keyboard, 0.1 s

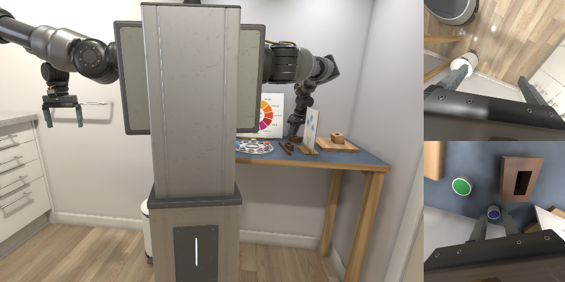R 477 327 1252, -14 97 22, -85 0 -53, 33. L -612 196 895, 0 100 0, -100 0 -9, 110. Base. Camera 1170, 0 28 96, 100 0 0

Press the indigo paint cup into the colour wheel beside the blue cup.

R> x19
